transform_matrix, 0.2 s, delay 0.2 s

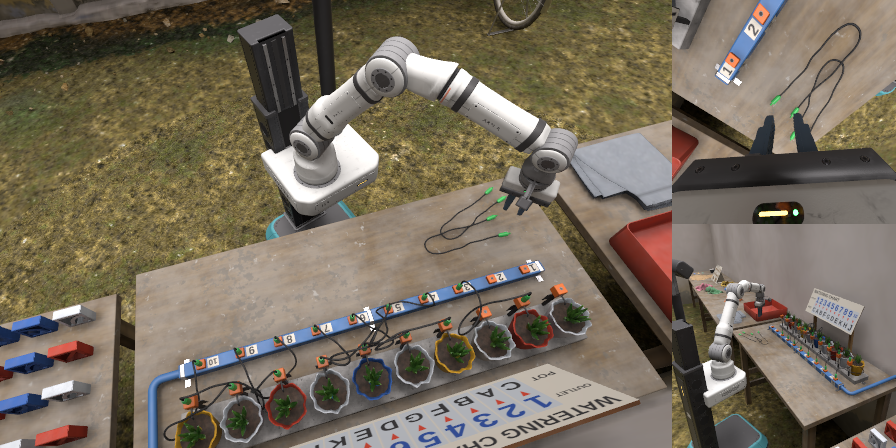R 607 272 183, -3 6 -100, -88 -47 0, 24. Base. Camera 802 -364 969, -45 26 -85, 56 83 -5
matrix: 0.467 -0.884 -0.031 0.607 -0.882 -0.468 0.059 0.272 -0.066 0.000 -0.998 0.183; gripper: 0.024
base: 0.000 0.000 0.000

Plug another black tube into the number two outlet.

matrix: 0.140 -0.988 -0.067 0.562 -0.890 -0.155 0.429 0.311 -0.434 0.000 -0.901 0.124
